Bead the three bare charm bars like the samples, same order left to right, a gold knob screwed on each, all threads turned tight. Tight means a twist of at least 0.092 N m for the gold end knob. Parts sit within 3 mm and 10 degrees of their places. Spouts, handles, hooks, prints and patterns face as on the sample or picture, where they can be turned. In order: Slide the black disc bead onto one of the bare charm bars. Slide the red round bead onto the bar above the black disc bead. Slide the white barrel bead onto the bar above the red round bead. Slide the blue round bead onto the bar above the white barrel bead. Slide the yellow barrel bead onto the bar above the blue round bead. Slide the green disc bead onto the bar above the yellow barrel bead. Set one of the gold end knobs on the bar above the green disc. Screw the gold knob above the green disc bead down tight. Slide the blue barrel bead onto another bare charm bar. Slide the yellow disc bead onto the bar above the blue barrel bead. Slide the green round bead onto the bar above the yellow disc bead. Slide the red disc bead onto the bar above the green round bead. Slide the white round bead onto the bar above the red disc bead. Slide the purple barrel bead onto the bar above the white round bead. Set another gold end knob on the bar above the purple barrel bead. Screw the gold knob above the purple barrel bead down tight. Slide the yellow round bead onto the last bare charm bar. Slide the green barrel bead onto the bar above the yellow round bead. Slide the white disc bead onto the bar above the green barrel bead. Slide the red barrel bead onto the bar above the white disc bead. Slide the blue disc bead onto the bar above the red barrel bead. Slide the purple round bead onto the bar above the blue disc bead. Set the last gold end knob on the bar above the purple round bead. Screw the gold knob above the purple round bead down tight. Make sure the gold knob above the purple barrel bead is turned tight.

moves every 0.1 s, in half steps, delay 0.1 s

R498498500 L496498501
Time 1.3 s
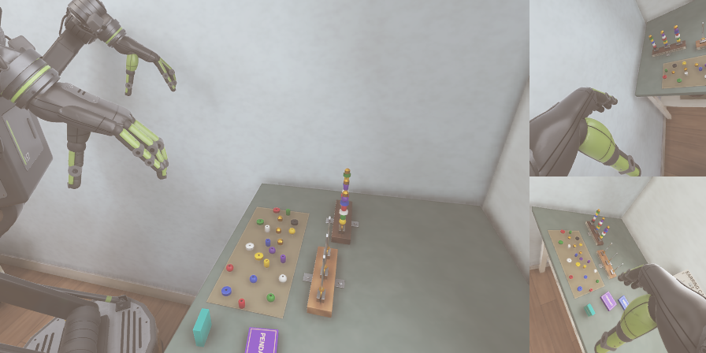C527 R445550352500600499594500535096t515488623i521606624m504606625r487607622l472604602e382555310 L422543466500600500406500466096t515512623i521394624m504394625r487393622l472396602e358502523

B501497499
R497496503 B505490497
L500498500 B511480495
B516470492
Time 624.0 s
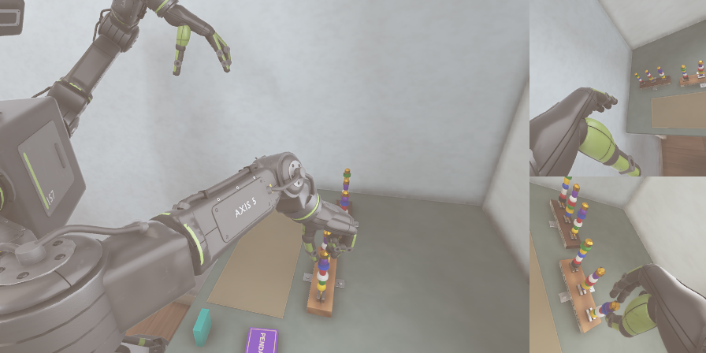C527 R526602363499600500592501540022t515528624i524565625m507565625r490540566l478539560e459548291 L464528441500600500403500477096t515512623i521394624m504394625r487393622l472396602e397507494

Rt500505500i500495500m500496500
R496498500
R495500498t500505500i500495500m500496500
Rt500504500i500495500m500496500
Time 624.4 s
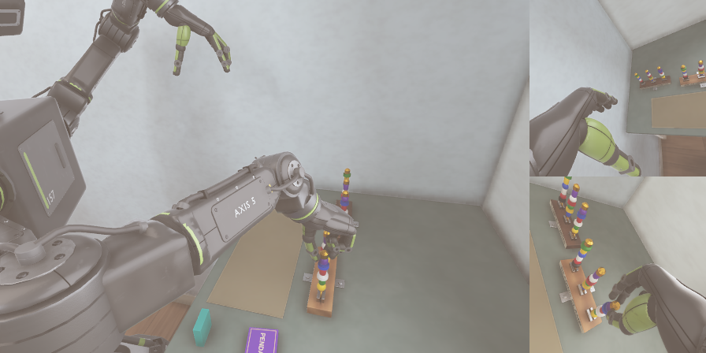C527 R526602363499600500592501540013t515533624i524560625m507561625r490540566l478539560e459548291 L464528441500600500403500477096t515512623i521394624m504394625r487393622l472396602e397507494

Rt500504500i500495500m500496500
Rt500504500i500499500m500501500
Rt500501500i499498500m500499500
Rt501509497i498494498m499495498r500500499l501500499
Rt502518493i498489496m499490496r500500497l501500497
Rt503523490i497487494m499488494
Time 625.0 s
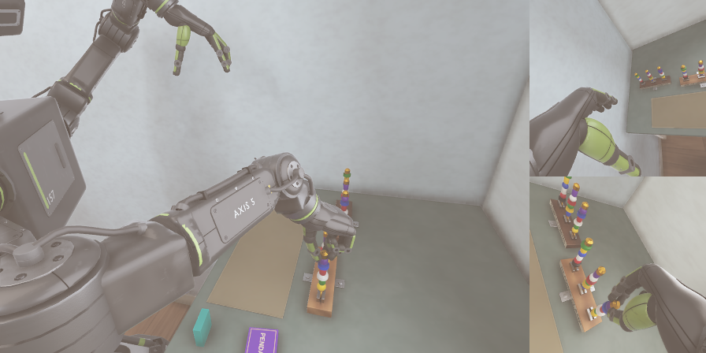C527 R526602363499600500592501540008t515536624i524558626m506559625r490540565l479539559e459548291 L464528442500600500403500477096t515512623i521394624m504394625r487393622l472396602e397507494

Rr500500497l501500497
Rt503522491m500488495r500500497l501500498
R497496499500504500500i498488496l501500498
R497496499500522500500r500500497l500500498
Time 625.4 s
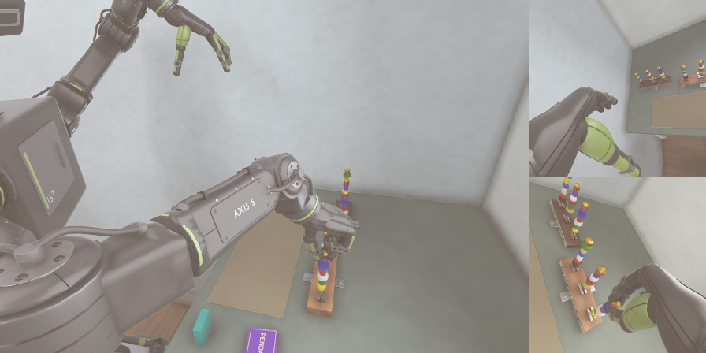C527 R526602363499600500592501539006t514537624i523557625m506559625r490540561l479540555e459548291 L464528442500600500403500477096t515512623i521394624m504394625r487393622l472396602e397507494

R498496501500544500500
R498496501500554500500m499487494r500501497l500500498e515488529
R497496499499552498500
R497496499499532498500
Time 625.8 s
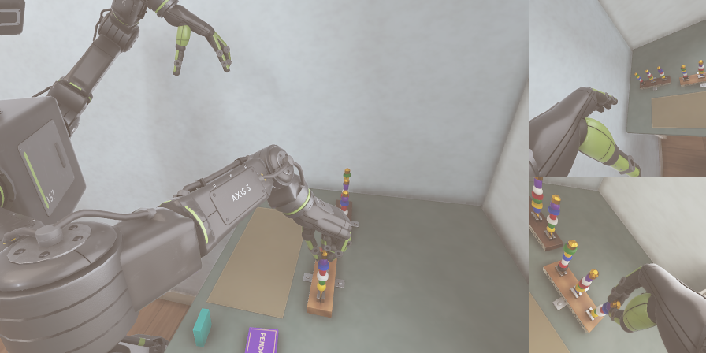C527 R526602363500600500600500504006t513537624i524555625m507559625r490540558l479540553e462546296 L464528442500600500403500477096t515512623i521394624m504394625r487393622l472396602e397507494

R497496499500512500500t506523491i497490496r500501499l500501499
hold
hold
R499496498500516500500t507523491r499501499l500501499
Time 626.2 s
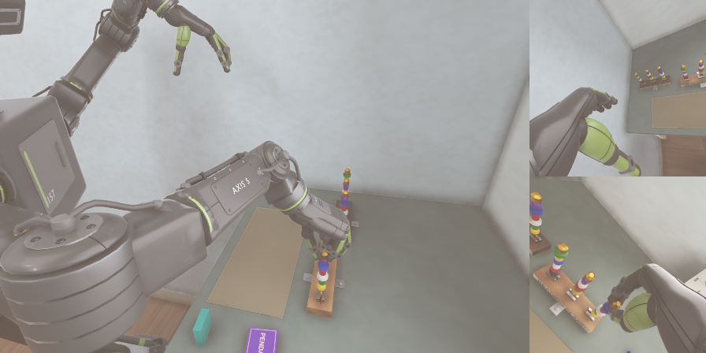C527 R526602363500600500600500499006t513537624i524556625m507559625r490541557l478541552e462546297 L464528442500600500403500477096t515512623i521394624m504394625r487393622l472396602e397507494

R499496498500534500500
R499496498500546500500
R499496498500548500500r500501499e515490539
R497496499500532500500
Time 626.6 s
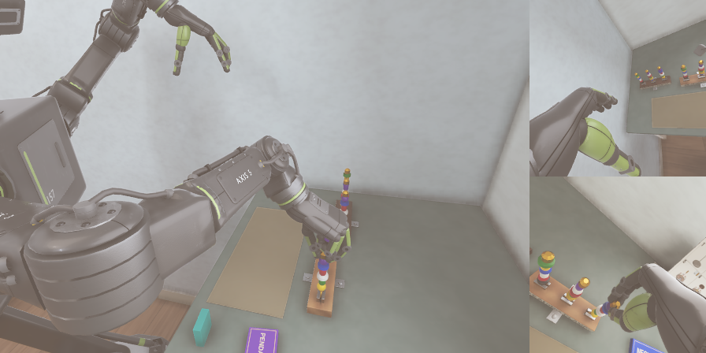C527 R526602363500600500595500469006t514536624i524556625m507558625r490542556l478541551e465545303 L464528442500600500403500477096t515512623i521394624m504394625r487393622l472396602e397507494

hold
hold
R499496498500516500500
R499496498500534500500
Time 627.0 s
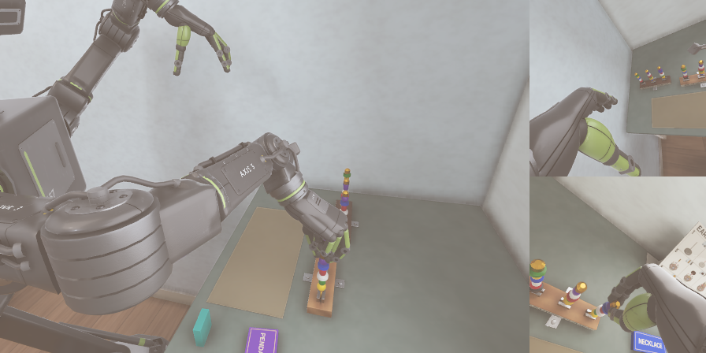C527 R526602363500600500592500460006t514536624i524556625m507558625r490543556l478542551e466545306 L464528442500600500403500477096t515512623i521394624m504394625r487393622l472396602e397507494

R499496498500548500500
R499496498500554500500
R497496499498536501500
hold
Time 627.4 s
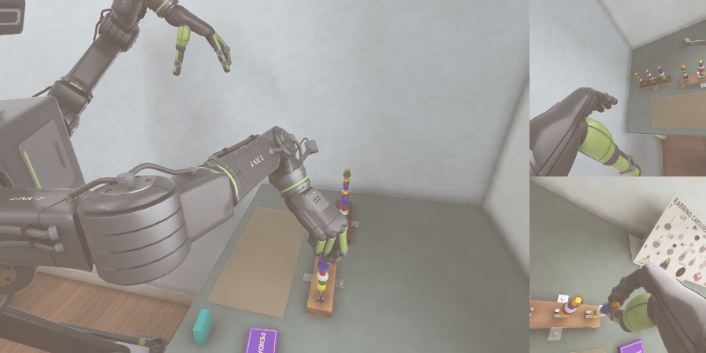C527 R526602364500600500574500433006t514536624i523556625m507558625r490543556l478542551e468546314 L464528442500600500403500477096t515512623i521394624m504394625r487393622l472396602e397507494

R497496497500502500500
hold
R499496496500502500500
R499496498500516500500
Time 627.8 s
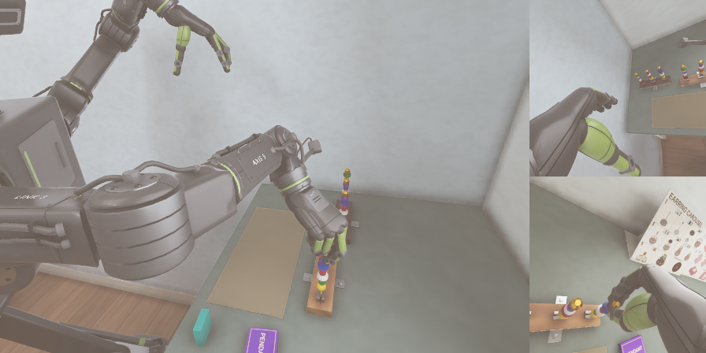C527 R526602363500600500573500432006t515536624i524556626m507558625r490543556l478542551e468546315 L464528442500600500403500477096t515512623i521394624m504394625r487393622l472396602e397507494

R499496498500532500500
R499496498500548500500e507500547
R499496496500554500500
R497496497500536500500
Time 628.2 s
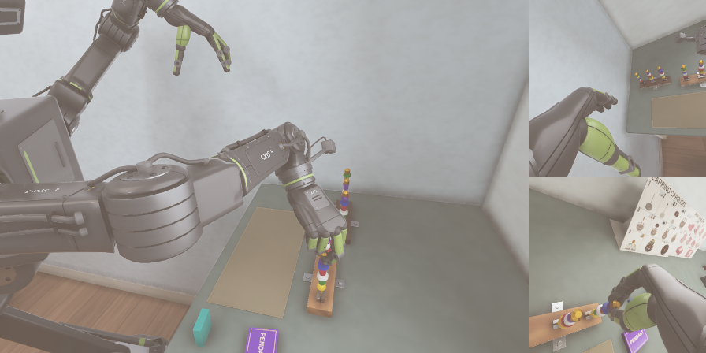C527 R526602364499600500548500412006t513536624i523556625m507558625r490543556l478542551e470547323 L464528442500600500403500477096t515512623i521394624m504394625r487393622l472396602e397507494

R497496497
hold
hold
R497496497500518500500
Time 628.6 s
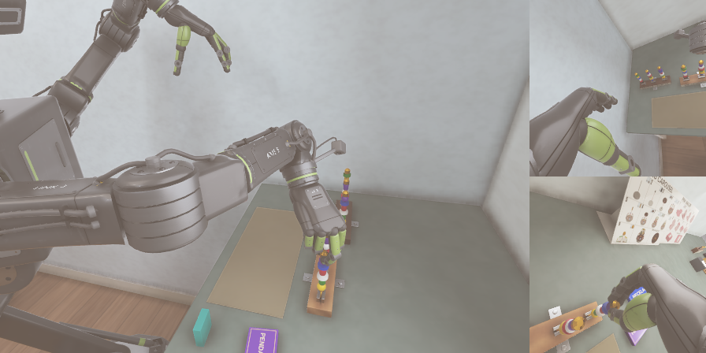C527 R526602364499600500543500410006t514536624i523556625m507558625r490543556l478542551e470547325 L464528442500600500403500477096t515512623i521394624m504394625r487393622l472396602e397507494

R497496497500534500500e501496536
R497496497500536500500e500488540
R497496499500532500500
R497496499500520500500e499496526
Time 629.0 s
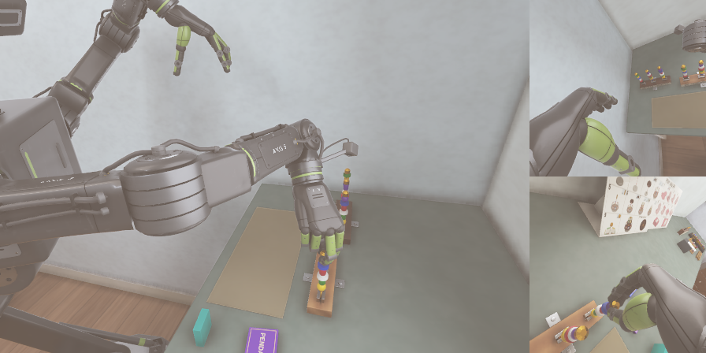C527 R526602364499600500519500402006t515536624i523556625m507558625r490543556l478542551e470546332 L464528442500600500403500477096t515512623i521394624m504394625r487393622l472396602e397507494

hold
R497496497
hold
Rt504519493i499492497m499491496
R497496497500496500500t501506498i500497499m499497499
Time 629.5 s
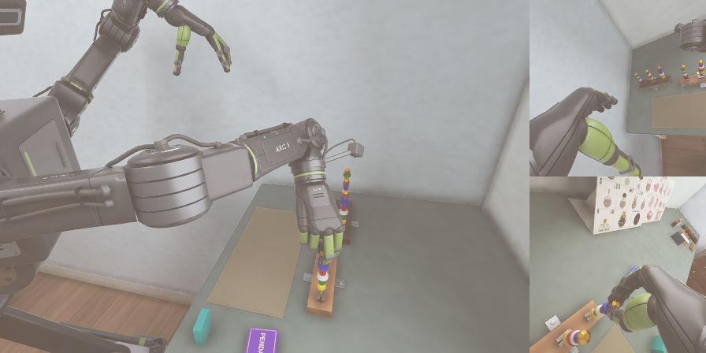C527 R526602364499600500517500401006t515536624i524556625m507558625r490543556l478542551e470545333 L464528442500600500403500477096t515512623i521394624m504394625r487393622l472396602e397507494

R497496497500492500500t500499500i500501500m500501500
R499496496502486499500t500497500i500503500m500503500
R499496498502474499500t500496500i500505500m501505500
R497496499500448500500t500493500i500509500m500508500r500500503l500499501
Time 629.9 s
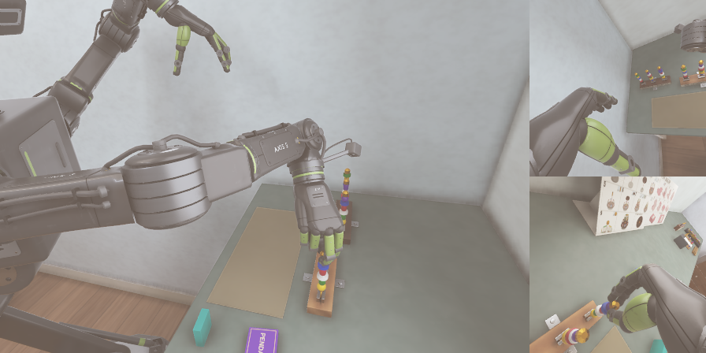C527 R526602363499600500525500403012t515533625i524558626m507560625r490543556l478542551e470545330 L464528442500600500403500477096t515512623i521394624m504394625r487393622l472396602e397507494

R497498499500424500500i499507500m500505500r500499504l501498505
R497500499500412500500t500498500i499504500m499502500r500498507l500499504e487482421
R497500499500410500500r500499504l500499503
R498498501501412502500r500500503l500500502
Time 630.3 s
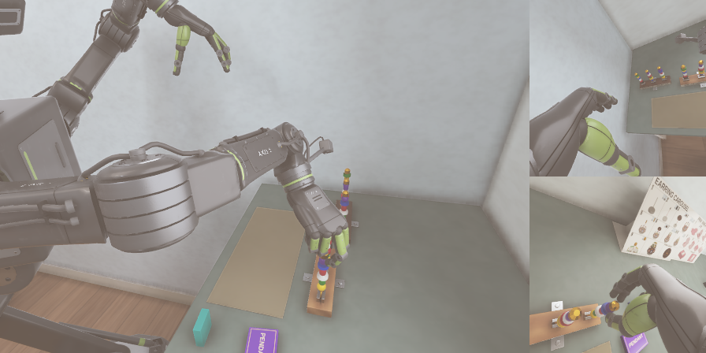C527 R526602363500600500573500432023t515527625i523566626m507566625r490541562l478540555e467541313 L464528442500600500403500477096t515512623i521394624m504394625r487393622l472396602e397507494

R498498501501412502500r500500502e475500422
R497498499502410499500r500500502l501500502
R497498499502410499500r500500502
R497498499500410500500r500500502l500500502e474512442
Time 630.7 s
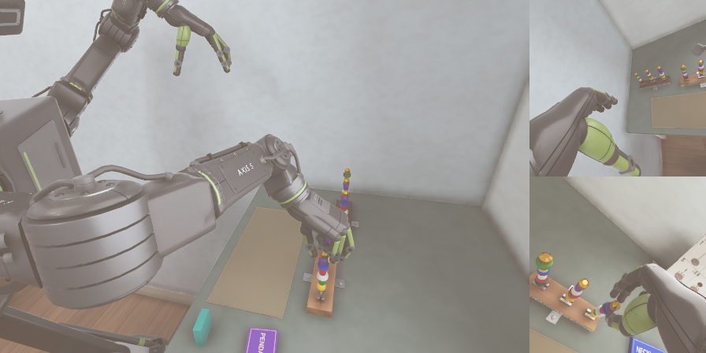C527 R526602363499600500600501492023t515528625i523566626m506565625r490541564l478540557e462543297 L464528442500600500403500477096t515512623i521394624m504394625r487393622l472396602e397507494

R499498498500418500500l500500502
R500496500502450499500r500499501
R500498500502482499500
hold
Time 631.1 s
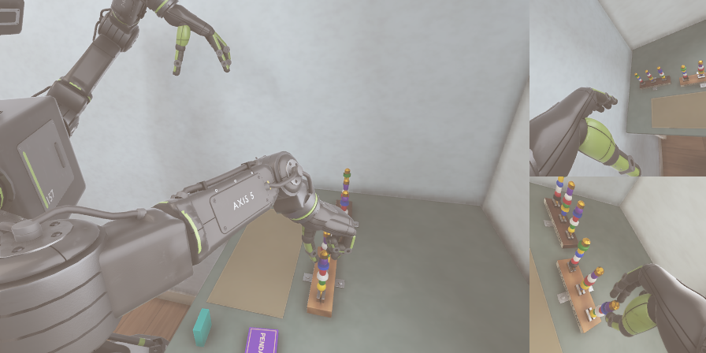C527 R526602363500600500592500540023t515528625i523566626m506565625r490540566l478539559e459545292 L464528441500600500403500477096t515512623i521394624m504394625r487393622l472396602e397507494

hold
R496498500t500506500i500494500m500495500
R496498500499500503500
R496498500t500506500i500494500m500495500
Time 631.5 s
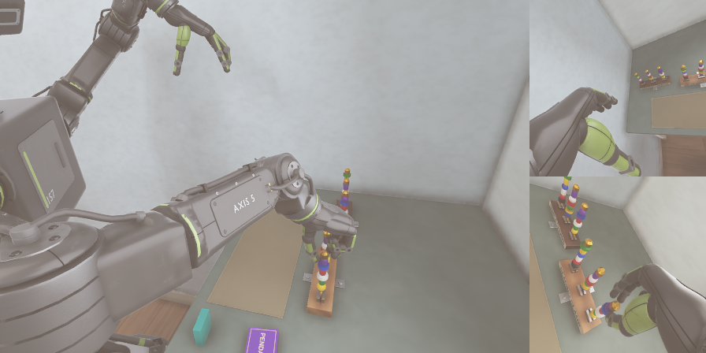C527 R526602363500600500592500540017t515531625i523563626m506563625r490540566l478539560e459545292 L464528442500600500403500477096t515512623i521394624m504394625r487393622l472396602e397507494

Rt500505500i500494500m500495500
Rt500505500i500494500m500495500
Rt500502499i500498499m500499499
Rt501511496i499495497m500496497r500500499l501500499
